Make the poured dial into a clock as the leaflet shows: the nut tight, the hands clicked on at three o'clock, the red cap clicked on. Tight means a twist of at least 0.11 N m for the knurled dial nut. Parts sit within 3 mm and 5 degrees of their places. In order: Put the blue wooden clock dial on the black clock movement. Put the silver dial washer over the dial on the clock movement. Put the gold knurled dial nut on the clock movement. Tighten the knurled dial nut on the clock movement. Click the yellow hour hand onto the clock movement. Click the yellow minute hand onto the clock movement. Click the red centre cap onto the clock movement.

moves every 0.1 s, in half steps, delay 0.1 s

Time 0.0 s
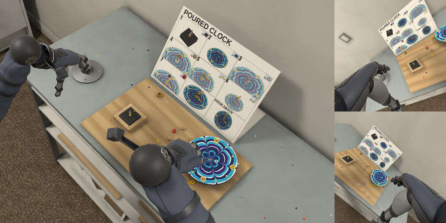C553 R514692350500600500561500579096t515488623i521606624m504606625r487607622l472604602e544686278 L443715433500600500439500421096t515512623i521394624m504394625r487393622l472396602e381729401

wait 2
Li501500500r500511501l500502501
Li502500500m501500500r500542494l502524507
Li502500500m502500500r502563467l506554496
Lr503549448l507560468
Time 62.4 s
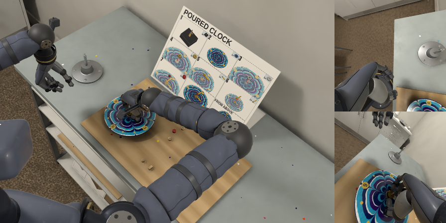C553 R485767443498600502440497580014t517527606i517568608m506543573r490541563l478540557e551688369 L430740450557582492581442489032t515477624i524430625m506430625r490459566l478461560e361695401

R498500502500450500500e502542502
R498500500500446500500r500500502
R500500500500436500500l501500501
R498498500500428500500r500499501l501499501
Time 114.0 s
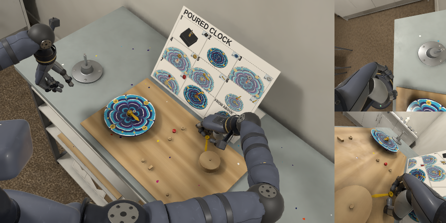C553 R552775425498600502427497568008t517530606i518563608m506543574r490540566l479539559e568703336 L430740450557582492581442489032t515477624i524430625m506430625r490459566l478461560e361695401

Ri501495500
Rt500502500i500495500
Rt500499499i500499499
Rt501502498i501497498m500500498r500500499l500500499
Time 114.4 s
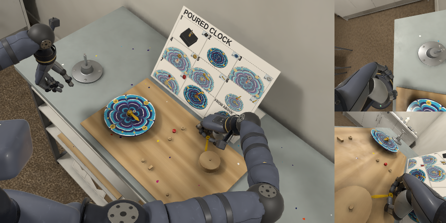C553 R552775425497600502427497568003t517533607i518558608m506543574r490540566l479539559e568703336 L430740450557582492581442489032t515477624i524430625m506430625r490459566l478461560e361695401

Rt501503498i501496497m500500497r500500497l500500497
Rm500500497l501500497
Rt500504499i500495498m500500497r500500497
Rm500500497r500500497l501501497
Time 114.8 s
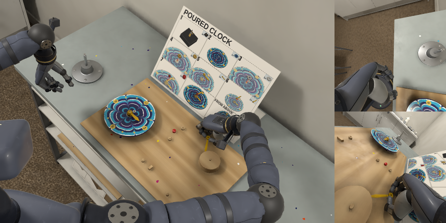C553 R552775425497600502427497568003t518533606i519559608m506543571r490540563l479539557e568703336 L430740450557582492581442489032t515477624i524430625m506430625r490459566l478461560e361695401

Rt500502499i501496498m500500497
Rm500500497r500500497l500500498
Rt500503499i501495498m500500497r500501498l500501498
R500500500t500503498m500500497r500501498
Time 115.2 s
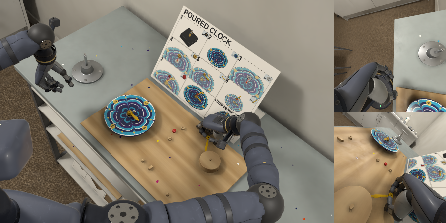C553 R552775425497600502427497568003t518533606i518559608m506543568r490540560l479540554e568703336 L430740450557582492581442489032t515477624i524430625m506430625r490459566l478461560e361695401

R500496502r500501498
R500492502m500501498l500501499
R501484504r500501498l500501499
R501478504
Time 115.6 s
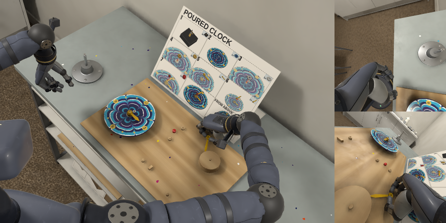C553 R552775425497600502427497568003t518533606i518559608m506544564r490541558l479541552e568703336 L430740450557582492581442489032t515477624i524430625m506430625r490459566l478461560e361695401

R499466504
R498452502i501494497m500501499r499501499l500500499e503482496
R494436501500494500500e503476494
R484428502500482500500
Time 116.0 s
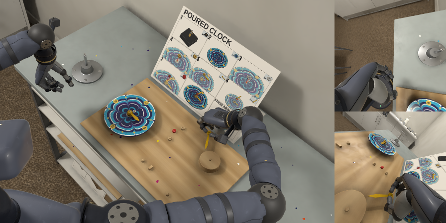C553 R552768426497600502427497568004t518533606i518559608m506545563r490542556l478542551e569701335 L430740450557582492581442489032t515477624i524430625m506430625r490459566l478461560e361695401

R465448507500462500500i501495497r500501500
R447472513500444500500t500502499m500499501l500500501
R434490519498432500500r500500501
R430498519498426500500i501496498
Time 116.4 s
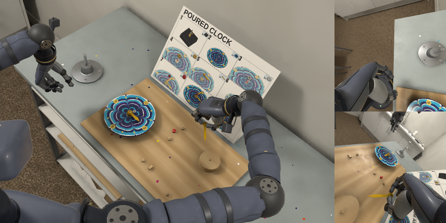C553 R545756427497600502412496547004t518533606i518559608m506545563r490543556l478542551e567699341 L430740449557582492581442489032t515477624i524430625m506430625r490459566l478461560e361695401

R428500518500422500500t500503498i501495498m500500501e454506593
R427498516500422500500l501500500e447504588
R427498516500424500500e439504591
R427500516500424500500m500500499e433502586
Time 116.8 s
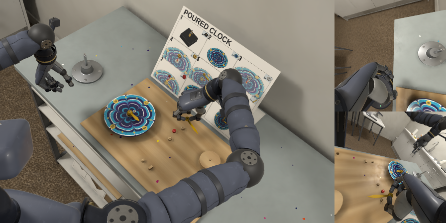C553 R530756431496600500400496492004t518533606i519558608m506545564r490542557l478542552e558701360 L430740450557582492581442489032t515477624i524430625m506430625r490459566l478461560e361695401

R428500518500424498500i501495497r500501499e424500583
R428500518500424498500l500500499e416500582
R427500516500422498500e411496574
R427500516500422500500e408494565
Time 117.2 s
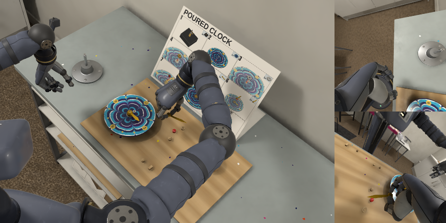C553 R515756435497600498421496439004t518533606i519558608m506545563r490543556l478542551e542701377 L430740450557582492581442489032t515477624i524430625m506430625r490459566l478461560e361695401

R427500516500424500500e403494561
R427500516500424498500e400486554
R425500516500424498500e397468544
R427500516500424500500e396462538
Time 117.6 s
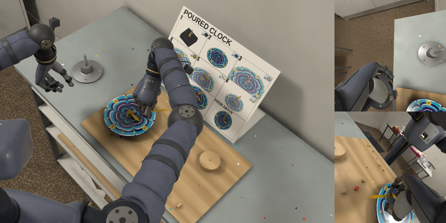C553 R499756438499600497467496406004t518533606i519558608m506545563r490543556l478542551e521699390 L430740450557582492581442489032t515477624i524430625m506430625r490459566l478461560e361695401

R437500514500432500500e409470526
R447502511500444500500e429484515
R467510506500464500500e455496508
R486518504500482500500
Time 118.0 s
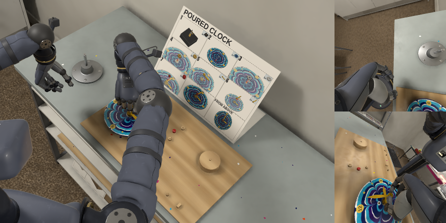C553 R485756441501600496517496401004t518533606i519558608m506545563r490543556l478542551e502693396 L430740450557582492581442489032t515477624i524430625m506430625r490459566l478461560e361695401

R498516502
R500506500
hold
hold
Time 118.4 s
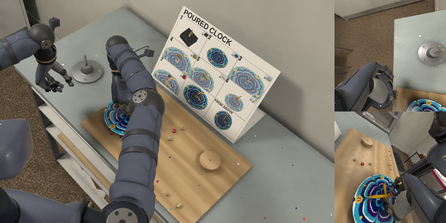C553 R483759442501600496524496403004t518533606i519558608m506545563r490543556l478542551e498694397 L430740450557582492581442489032t515477624i524430625m506430625r490459566l478461560e361695401

R500500500502504500500
R502500500500506500500
R502502500500506500500
R500504500
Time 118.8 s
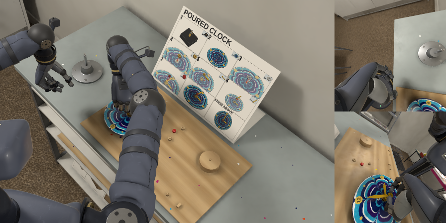C553 R484759442501600497522496403004t518533606i519558608m506545563r490543556l478542551e499694396 L430740450557582492581442489032t515477624i524430625m506430625r490459566l478461560e361695401

R500508500
R500512500
R500512500
R500510500
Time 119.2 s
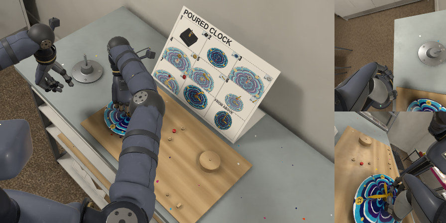C553 R484761442501600497521496402004t518533606i519558608m506545563r490543556l478542551e499696396 L430740450557582492581442489032t515477624i524430625m506430625r490459566l478461560e361695401

R500506500
hold
hold
R500502500
R500504500
